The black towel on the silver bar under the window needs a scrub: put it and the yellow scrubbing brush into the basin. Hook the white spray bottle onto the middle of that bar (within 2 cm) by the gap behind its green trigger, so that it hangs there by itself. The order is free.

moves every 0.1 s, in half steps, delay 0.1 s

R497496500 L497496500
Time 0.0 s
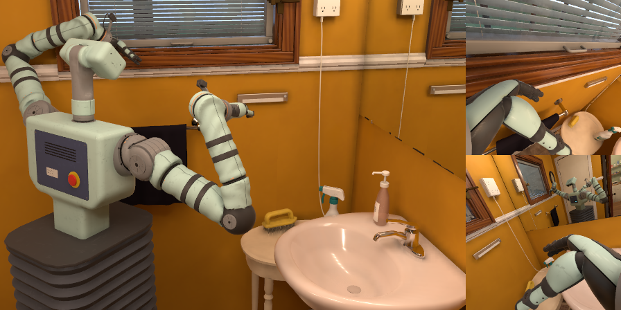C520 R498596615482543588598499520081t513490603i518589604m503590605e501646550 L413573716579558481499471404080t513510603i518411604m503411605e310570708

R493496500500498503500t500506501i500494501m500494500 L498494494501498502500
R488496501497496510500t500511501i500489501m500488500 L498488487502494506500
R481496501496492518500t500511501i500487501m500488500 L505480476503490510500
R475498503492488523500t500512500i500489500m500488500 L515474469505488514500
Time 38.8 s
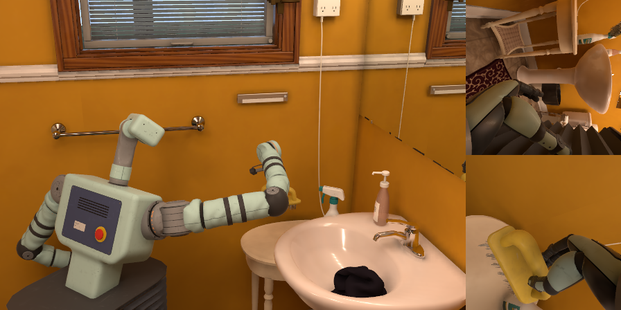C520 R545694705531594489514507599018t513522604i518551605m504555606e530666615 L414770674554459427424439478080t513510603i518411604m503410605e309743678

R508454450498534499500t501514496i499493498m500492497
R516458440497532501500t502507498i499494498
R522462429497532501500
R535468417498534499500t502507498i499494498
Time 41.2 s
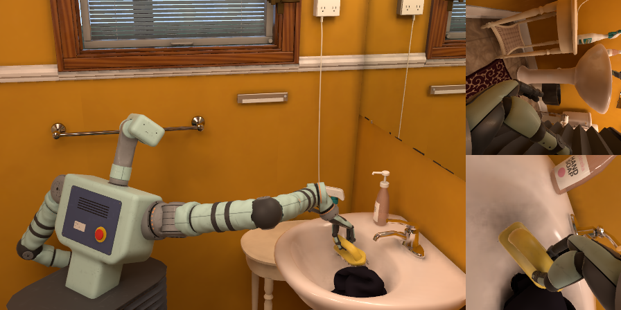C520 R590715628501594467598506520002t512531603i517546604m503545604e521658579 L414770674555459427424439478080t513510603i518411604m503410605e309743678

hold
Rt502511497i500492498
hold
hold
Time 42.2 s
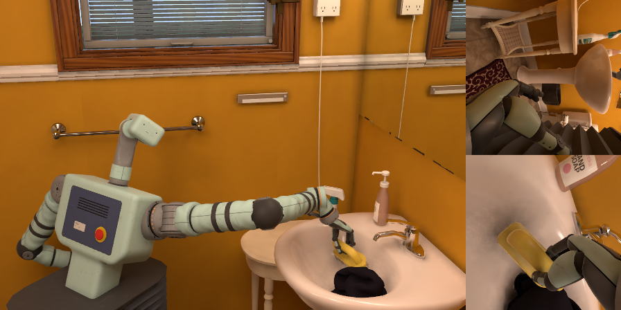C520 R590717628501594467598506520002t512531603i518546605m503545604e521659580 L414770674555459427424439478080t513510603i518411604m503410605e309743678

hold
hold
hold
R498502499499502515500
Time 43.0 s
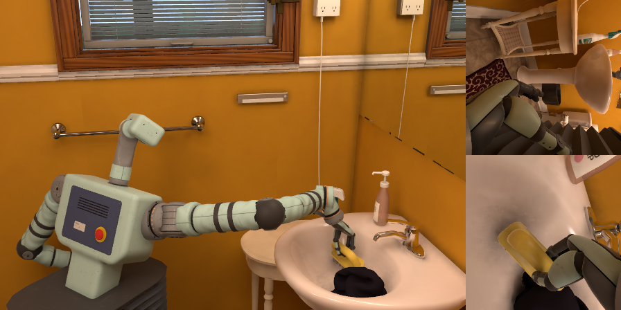C520 R589720628483593467595524518001t512531603i517545604m503545604e524661584 L414770674555459427424439478080t513510603i518411604m503410605e309743678

R494514498501504532500t503513496i499493498m500497499e518514543
R497506501500502517500
R497500501i500494499
R497496501500500500500i500493498m501498499
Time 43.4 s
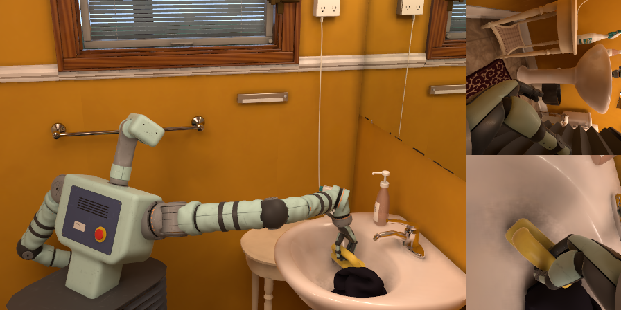C520 R588723627462587467588544516000t511535602i517542603m503543604e527664591 L414770674555459427424439478080t513510603i518411604m503410605e309742678

Ri500493497
Rt504510496i500492497m500497499
Ri500493497
Rt504511496
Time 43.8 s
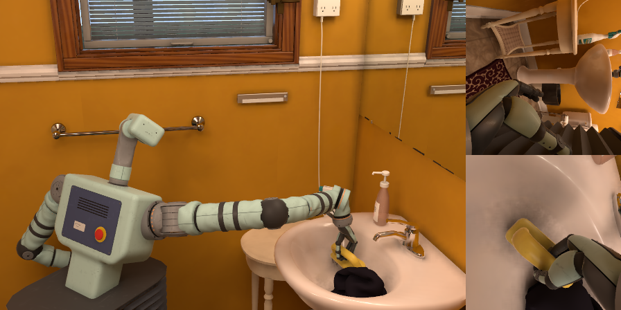C520 R588723627461586467588545515000t511535603i518541604m504542603e527664591 L414770674555459427424439478080t513510603i518411604m503410605e309743678

hold
hold
R501498503t502507498i499496499m500499500
R506498502t500501500i500499500m500499500
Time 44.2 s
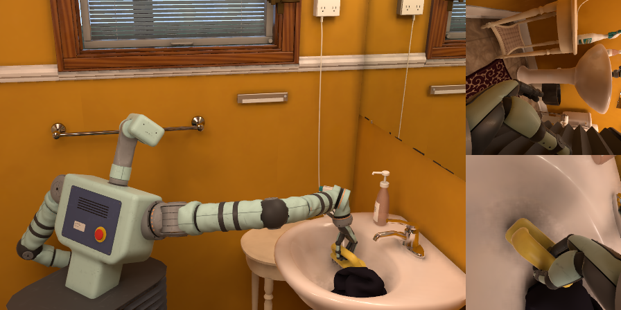C520 R588723627461586468588545515000t512535603i518541604m503541603e527664591 L414770674555459427424439477080t513510603i518411604m503410605e309743678

R509498503t500499500i500501500m500501500
R509496505i500501500m500502500
R507496505t501499500i500502500m500503500
Rt501498500i500503500m500503500
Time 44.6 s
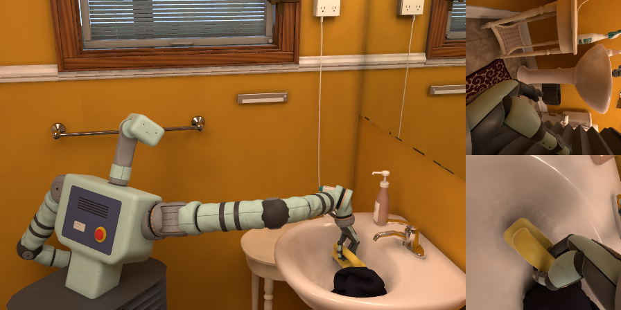C520 R590723628461586468588545515000t511532603i518542604m503542604e528665593 L414770674555459427424439478080t513510603i518411604m503410605e309743678

R501494498t501491500i501511500m500511500
R501492498t501485501i500518501m500514501
R504480506t501481501i500520501m500525500
R510464512t501480501i499520501m501528499
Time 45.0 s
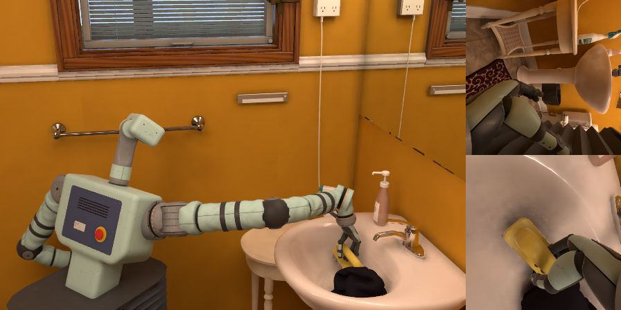C520 R591723628461586467588545515015t512524604i519553604m503552604e528666594 L414770674555459427424439478080t513510603i518411604m503410605e309742678

R515450516t501483500i499516500m501525497
R512440519501498498500t500491500m501511499
R501430522502488494500t500496500m500500501
R487422525503478491500m500495502
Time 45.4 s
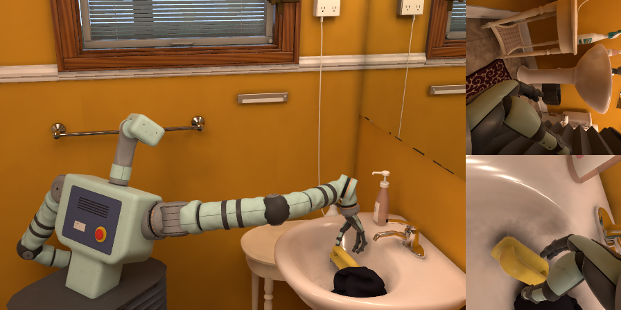C520 R594714632462587468588545516061t513504604i518574605m504581603e529665600 L414770674555459427424439478080t513510603i518411604m503410605e309743678

R475414527505472487500
R470410529506468485500
R471414534505468487500
R473420539505468487500
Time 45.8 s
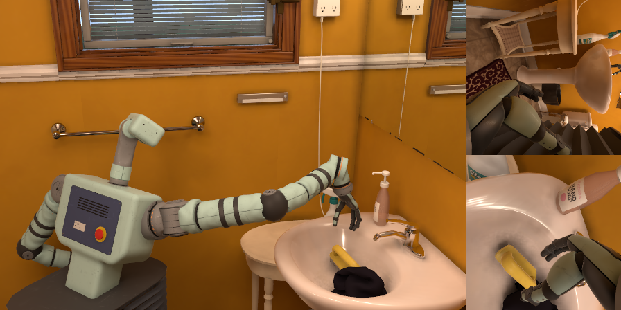C520 R591696637477591465586536535060t513503605i518575605m504576605e527660595 L414770673554459427424439478080t513510603i518411604m503410605e309742678

R476430547507468488500
R482442555507468488500
R487456564507468486500
R492466569506470485500
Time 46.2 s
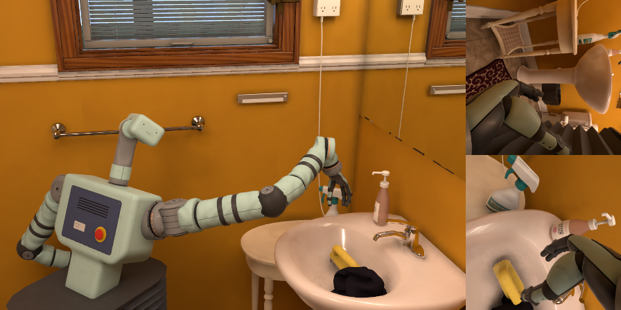C520 R586681648495594465578525557060t513503605i518575605m504576605e526657595 L414770674554459427424439478080t513510603i518411604m503410605e309743678

R496478580506468485500
R501486585507468486500
R504492589507468486500e509502552
R505496591507468486500
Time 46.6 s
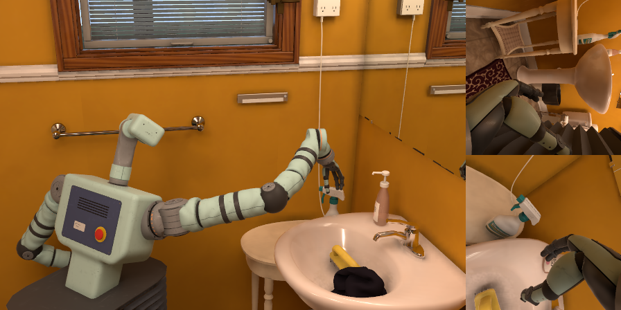C520 R586677665513595471564514576060t513503605i518575605m504576605e528657603 L414770674555459427424439478080t513510603i518411604m503410605e309743678

R506496594507468486500
R506496589506468485500
R505500579506472485500
R506504566506478489500
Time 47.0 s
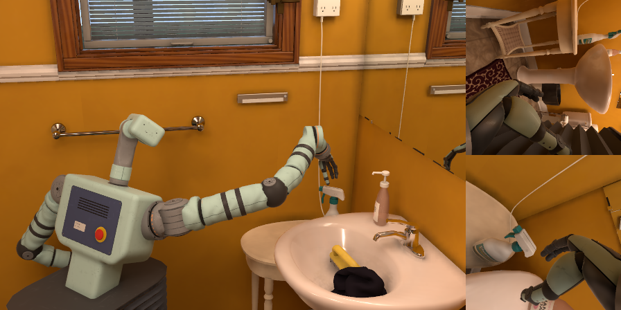C520 R588676686528594480545505589060t513503605i518575605m504576605e528659616 L414770674555459427424439478080t513510603i518411604m503410605e309743678

R506512553505486493500
R504520546
R504522540
R505520534
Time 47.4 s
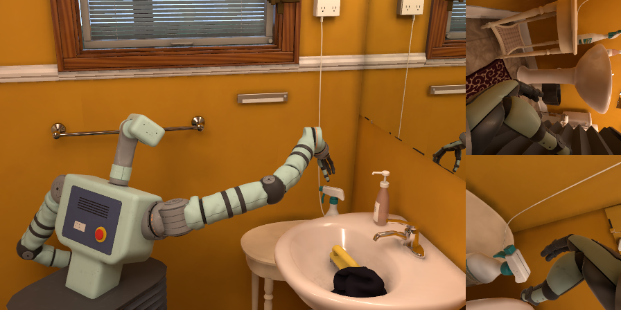C520 R589679698535593486534501594060t513503605i518575605m504576605e528661626 L414770674555459427424439478080t513510603i518411604m503410605e309743678

R502510518
R499500504
hold
hold
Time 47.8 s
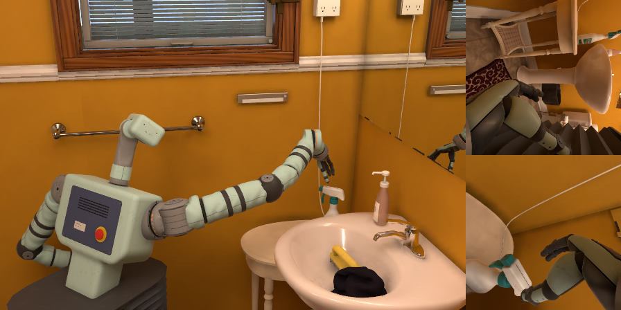C520 R590683704535593486535501594060t513503605i518575605m504576605e527662631 L414770674555459427424439478080t513510603i518411604m503410605e309743678

hold
hold
R496498499
hold
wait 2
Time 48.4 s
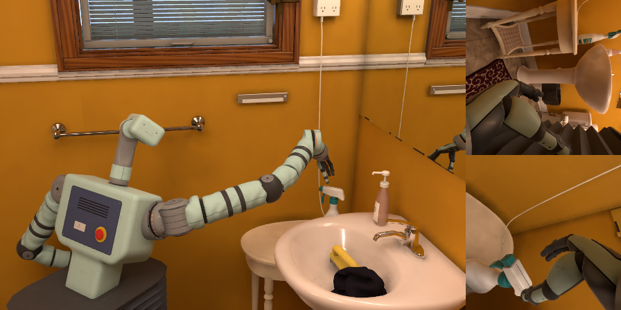C520 R590683704535593487535501594060t513503605i518575605m504576605e527662631 L414770674554459427424439478080t513510603i518411604m503410605e309743678

R500510496t500504500i500494500m500495500
R503522492
R505530491500498500500t500504500i500494500m500495500
R508532490t500504500i500495500m500495500
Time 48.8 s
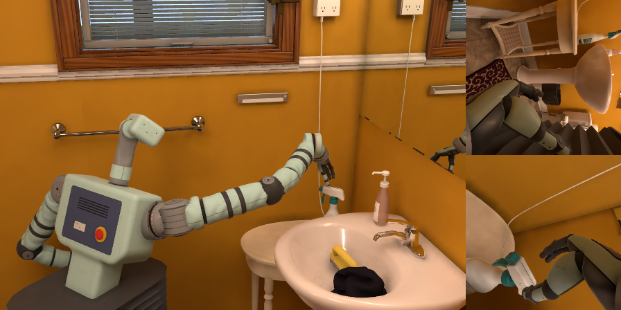C520 R590686703535593487535501594054t513505605i518571605m504573605e527664630 L414770674554459427424439478080t513510603i518411604m503410605e309743678

R508530490t500504500i500495500m500495500
R509528493t500504500i500495500m500495500
R508526495t500504500i500495500m499495500
R506522496t500504500i500495500m499496500
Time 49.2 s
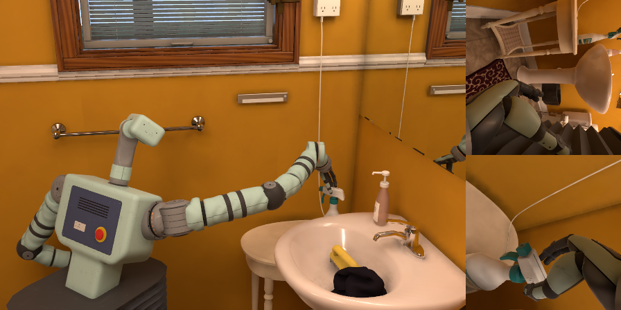C520 R593694702535593487534501594043t513510605i518565605m504566605e528667628 L414770674555459427424439478080t513510603i518411604m503410605e309743678

R501512496t500504500i500495500m500496500
R499502497t500504500i500496500m500496500
Rt500504500i500496500m500496500
Rt500505500i500496500m500496500
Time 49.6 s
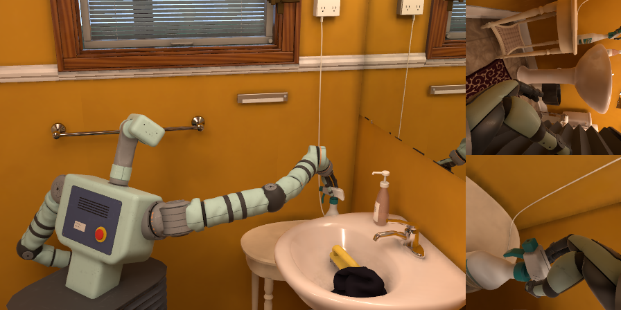C520 R594697701535593487534501594033t513515605i518559605m503561605e529669628 L414770674555459427424439478080t513510603i518411604m503410605e309743678

Rt500505500i500501500m500496500
Rt500505500m500496500
Rt500505500m500496500
Rt500505500m500501500
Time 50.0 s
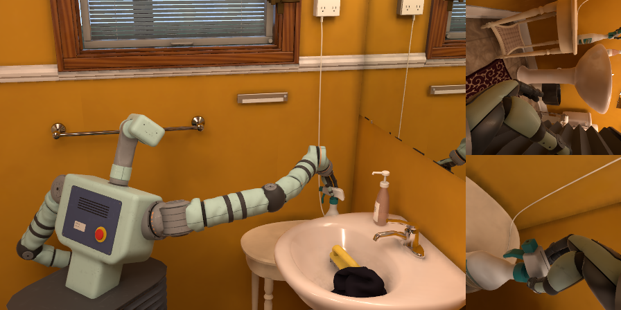C520 R594697702535593487534501594025t513520605i518559605m503557605e529669628 L414770674555459427424439478080t513510603i518411604m503410605e309743678

Rt500505500
Rt500506498i500496499m500497499
Rt502519493i500487496m500491497
Rt503530486i499479493m501486495
Rt504532483i499479492m501486494
Rt504532484m501486495
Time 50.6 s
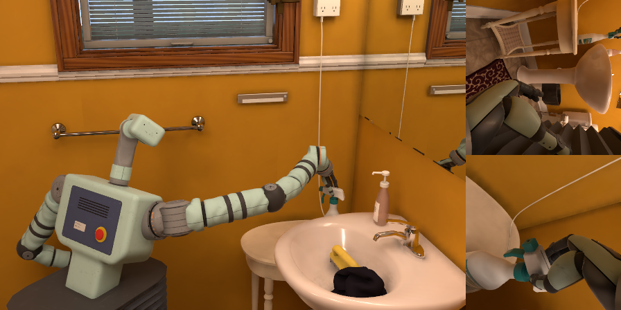C520 R594697702535593487534501594018t513526604i517557604m504557605e529669628 L414770674555459427424439478080t513510603i518411604m503410605e309743678

Ri500479492m500486495
hold
R496494499
hold
R494494498
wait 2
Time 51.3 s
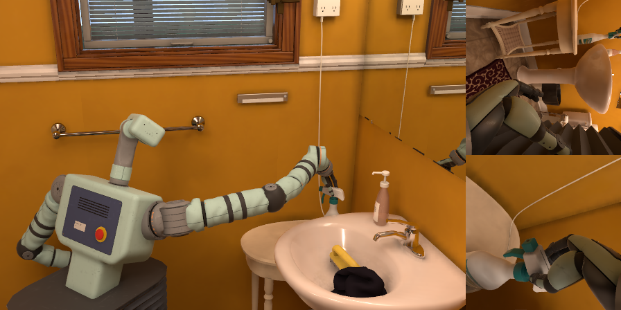C520 R594697701535593487534501594018t513526604i518556604m503557605e529669628 L414770674555459427424439478080t513510603i518411604m503410605e309743678

R496494499
R494486500500502500500
R487472501500506500500
R480462501501512498500e496478505
R471466502501516498500
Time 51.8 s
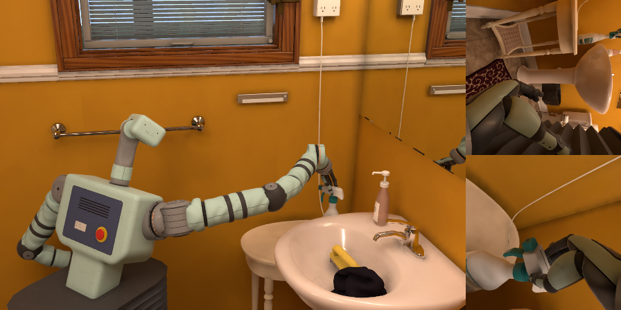C520 R594696702534593486536501593018t514526604i519556605m503556605e529668628 L414770674555459427424439478080t513510603i518411604m503410605e309743678

R463474503500522500500
R455484507499530502500
R452490510500536500500
R449490511501538498500
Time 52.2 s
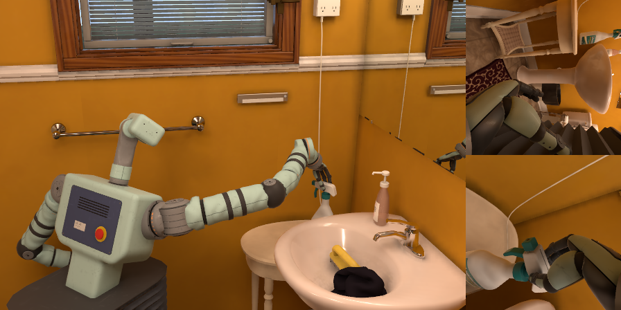C520 R585692702531593479554501584018t515526604i519556605m503556605e528664626 L414770674555459427424439478080t513510603i518411604m503410605e309742678

R448490509500538500500
R446488508500538500500
R446490508500538500500
R448490509500538500500
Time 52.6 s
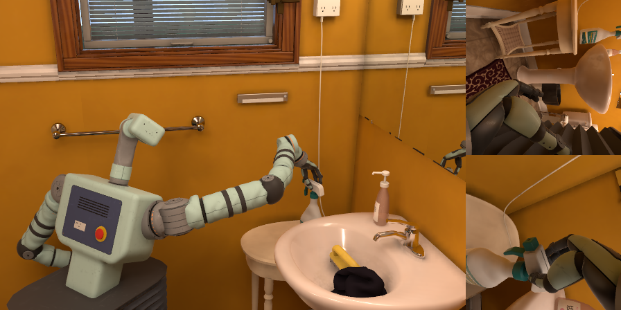C520 R575692704525593472576500565018t515526604i519556605m503556605e527662629 L414770674555459427424439478080t513510603i518411604m503410605e309742678

R448492509497538501500
R447492510497538501500
R448490509500540500500
R448490509500540500500
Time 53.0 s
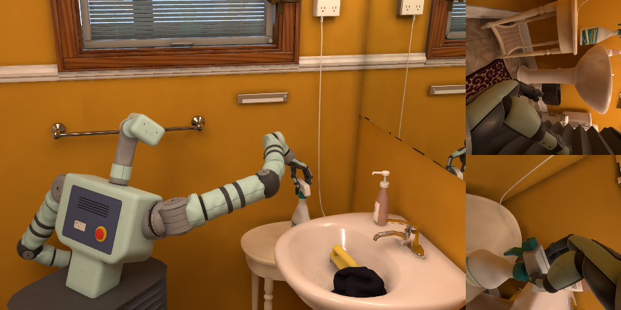C520 R564692705515593465591500540018t515526604i519556605m503556605e525660636 L414770674555459427424439478080t513510603i518411604m503410605e309742678

R448490509500538500500t501532484m501486494e476478549
R448490509497538501500
R449490507497538501500
R449490507500538500500
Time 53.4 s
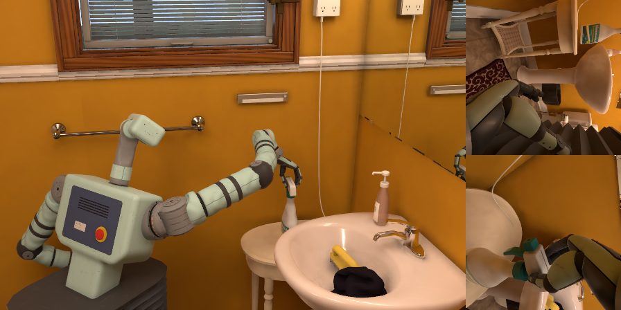C520 R553692707504593462599500512018t515526604i519556605m504556605e520656644 L414770674555459427424439478080t513510603i518411604m503410605e309743678

R456492505500534500500
R464494504499526502500
R476498502499518502500
R483502500500514500500
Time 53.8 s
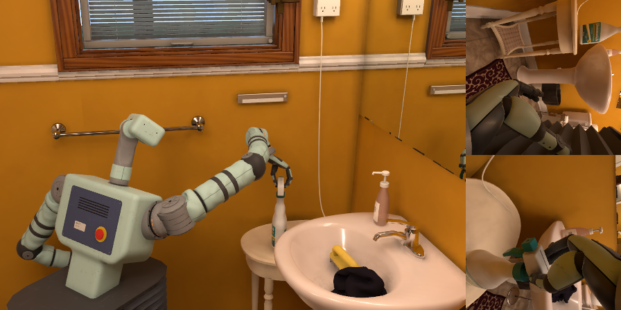C520 R545692708496593462600500491018t514526604i519556605m505556605e514651651 L414770674554459427424439478080t513510603i518411604m503410605e309743678

R485508501500510500500
R487512500500506500500
R490510498500504500500
hold
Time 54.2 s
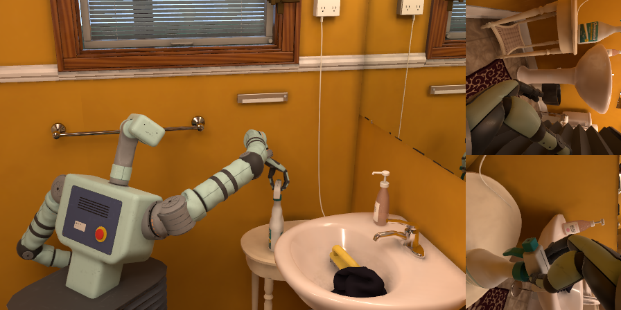C520 R542696708493593463599500483018t514526604i519556605m505556605e513651653 L414770674555459427424439478080t513510603i518411604m503410605e309743678

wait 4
R499494497
hold
hold
R498500495t501525489i498485495m499489495
R498502495t500509498i499495499m500496499
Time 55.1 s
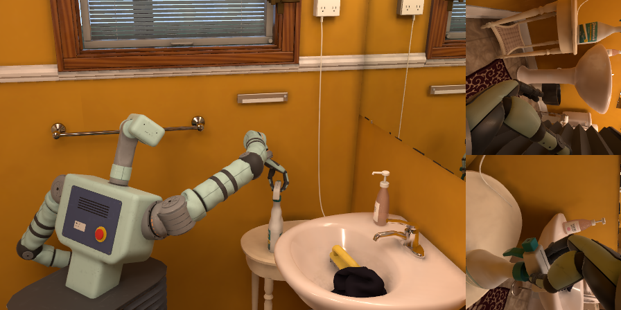C520 R542696708493593463598500482018t514526604i519556605m505556605e513651654 L414770674554459427424439478080t513510603i518411604m503410605e309743678

Rt500499500i501500500m501500500
Rt500499500i501501500m501501500
Rt500499500i501502500m500502500
R499496497t500499500i500503500m500503500
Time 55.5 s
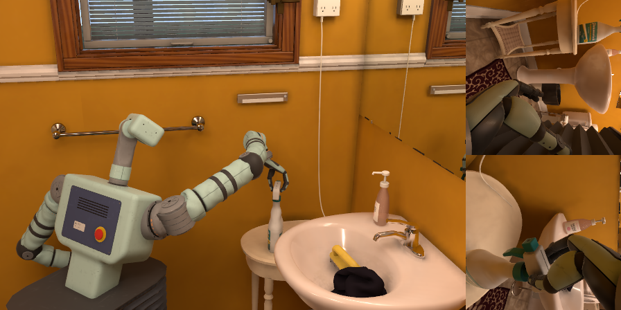C520 R542697708493593463598500482022t514523604i519557605m505557606e513652654 L414770674554459427424439478080t513510603i518411604m503410605e309743678

R500478504t500494500i500506500m500506500
R502460511t499486500i499511501m500510500
R503448516t499482500i499516501m499514500
R500446517500498500500t499485499i499514500m499512499
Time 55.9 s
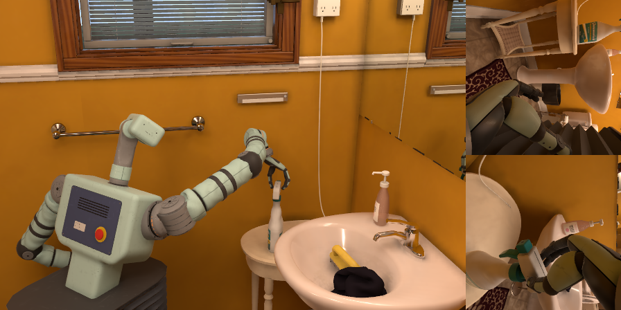C520 R542693710493593463598500482034t514517605i519564605m505564606e511651655 L414770674554459427424439478080t513510603i518411604m503410605e309743678

R498460510504488500500t500492500i500507500
R498478499510476502500i500501500
R498486493515464506500t500499500i500499500m500501500
R498490489519454507500
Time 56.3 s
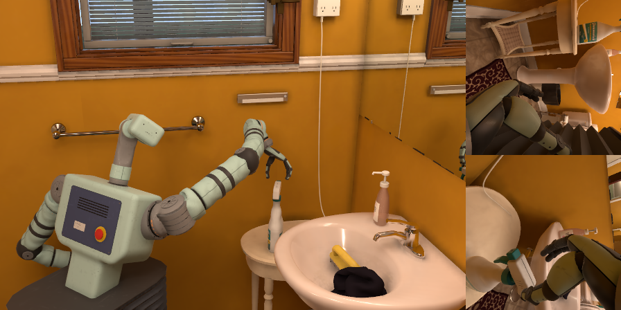C520 R542685713495594465600502491060t513503605i518577606m504575605e510648655 L414770674554459427424439478080t513510603i518411604m503410605e309743678

R497490486521448506500
R497490486521448506500
R498490489521448508500
R498492489521448508500
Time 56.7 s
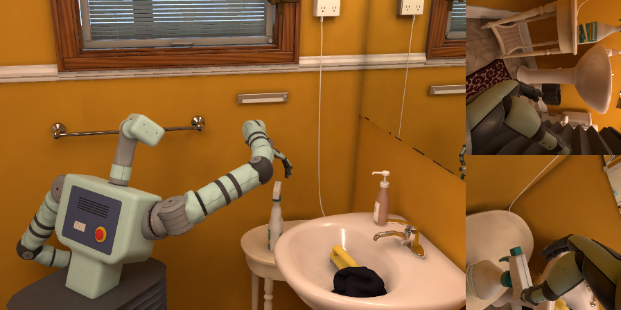C520 R542684711502598478596505529060t513503604i518576606m504576605e521651639 L414770674554459427424439478080t513510603i518411604m503410605e309743678

R496494488518446502500
R496494488517446500500
R498496489516446497500
R498498489517446495500
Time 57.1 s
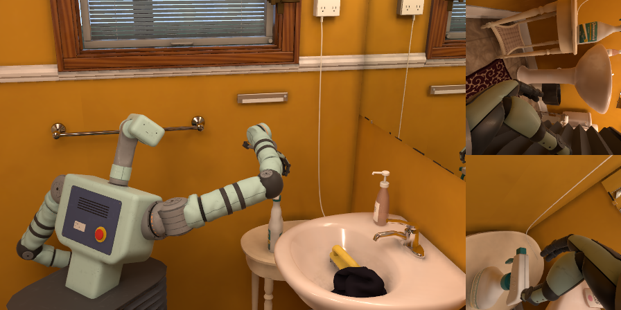C520 R542683709505600493576501565060t513503604i518576606m504576605e527657624 L414770674554459427424439478080t513510603i518411604m503410605e309743678

R496496488515446495500
R496496488515446495500
R497498490517446495500
R497500490515446495500
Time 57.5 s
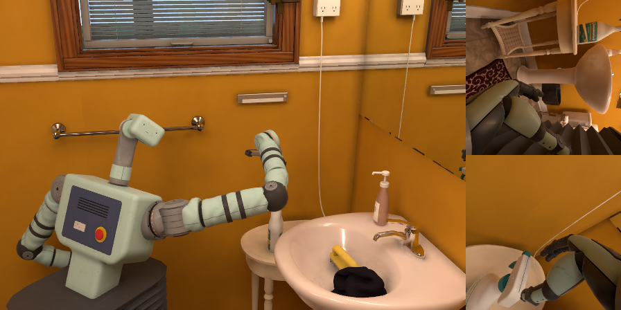C520 R542683708509599505548491588060t513503604i518576606m504576605e529662612 L414770674554459427424439478080t513510603i518411604m503410605e309743678

R497500490512446491500
R497498490510446489500
R497498490509446486500
R498498489508446484500
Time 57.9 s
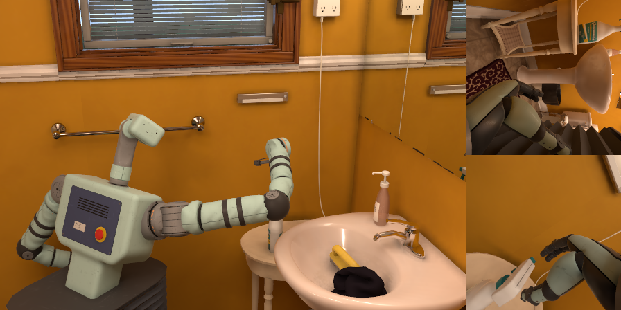C520 R541683706510597521502479598060t513503604i518576606m504576605e530665604 L414770674555459427424439478080t513510603i518411604m503410605e309743678

R498498489508446484500e503514503
R497498490508446484500e504514512
R497498490507448481500
R497500490507448481500
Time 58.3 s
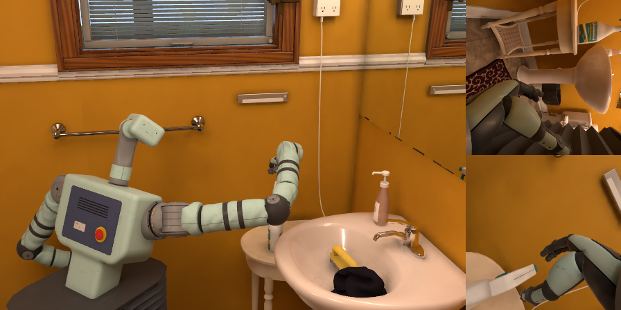C520 R541683704511594532460475588060t513503604i518576606m504576605e530668603 L414770674555459427424439478080t513510603i518411604m503410605e309743678

R497500490506448479500
R496502492505448476500
R495502492505448476500
R495502490505450474500
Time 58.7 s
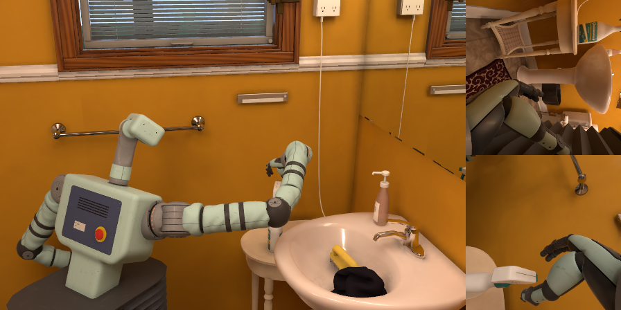C520 R541683703511590541426480564060t513503604i518576606m504576605e531672608 L414770674555459427424439478080t513510603i518411604m503410605e309743678

R495502490505450474500
R497502490503452475500
R496502492501462479500
R496500494501474485500
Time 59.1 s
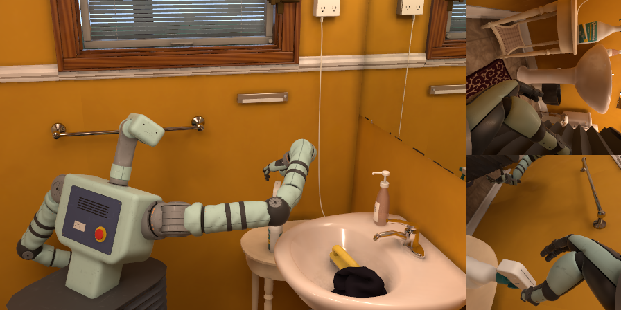C520 R541684701510586550405494530060t513503604i518576606m504576605e531674614 L414770674555459427424439478080t513510603i518411604m503410605e309742678

R497498497501486492500
hold
hold
R499512504t500504500i500498500m500497500
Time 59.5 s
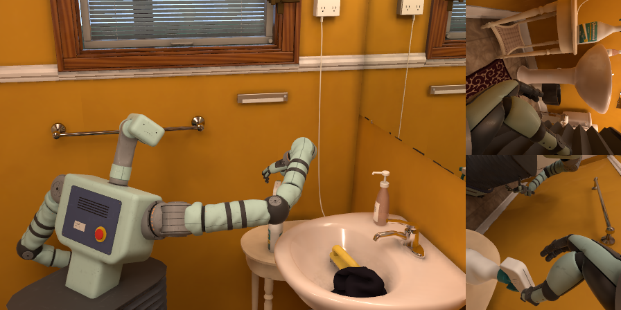C520 R541685700510585552402500518060t513503604i518576606m504576605e531674617 L414770674555459427424439478080t513510603i518411604m503410605e309742678

R500528511t500506500i500496500m500495500
R503536516500500500500
R502536518t500505500i500496500m500495500
R502532518t500505500i500496500m500495500e500510517
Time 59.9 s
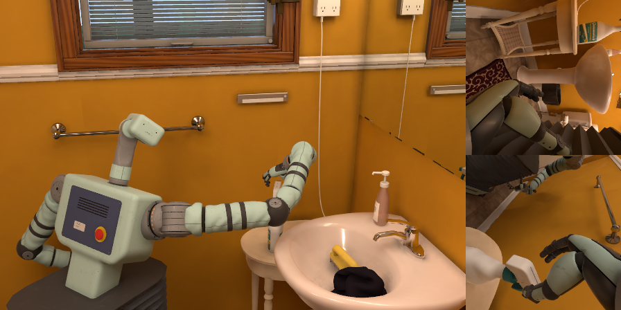C520 R541691703509585552402500518052t513508604i518572606m504572605e531677618 L414770674555459427424439478080t513510603i518411604m503410605e309742678

R500526517t500505500i500496500m500495500e499510519
R498512510t500504500i500495500m500495500
R499502502500500500500t500504500i500495500m500495500
Rt500504500i500495500m500495500
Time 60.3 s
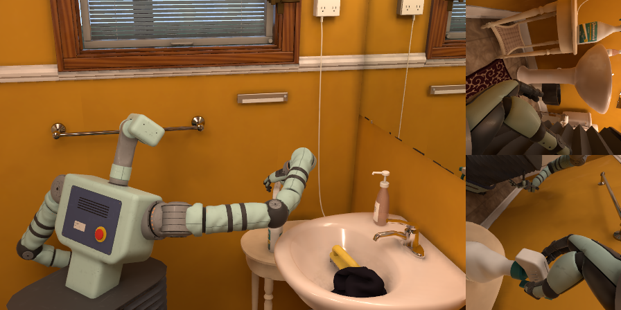C520 R542697706509585552402500518041t513513604i518568606m504566605e530679620 L414770674555459427424439478080t513510603i518411604m503410605e309742678

Rt500504500i500494500m500495500
Rt500504500i500494500m499496500
Rt500504500i500494500m499496500
Rt500504500i500494500m500496500
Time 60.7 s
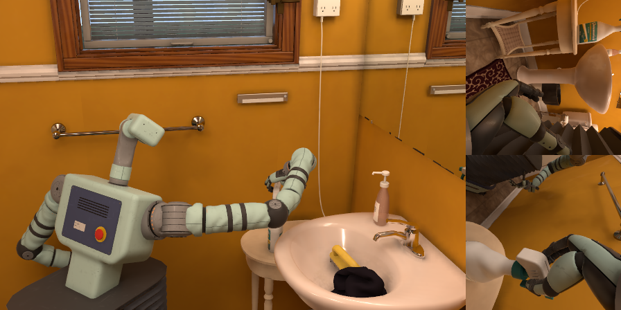C520 R542697706509585552402500518030t513517604i518561606m504560605e530679621 L414770674555459427424439478080t513510603i518411604m503410605e309743678

Rt500504500i500494500m500495500
Rt500504500i500493500m500495500
Rt499504500i500499499m500495500
Rt500507498i500494498m500499499
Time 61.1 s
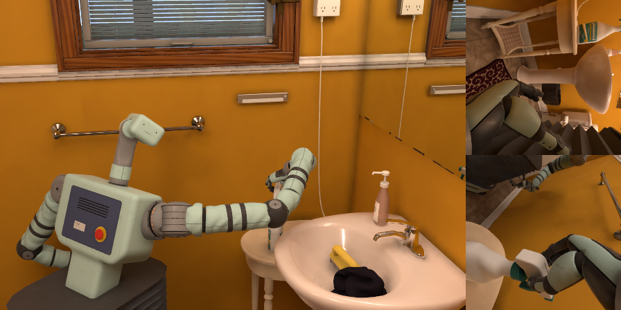C520 R542697706509585552402500518022t513521605i518555606m503555605e530679621 L414770674554459427424439478080t513510603i518411604m503410605e309743678

Rt502521493i499486494m500495497
Rt504532486i499477491m501490495
Rt504534484i499475489m501488495
Rm501488495
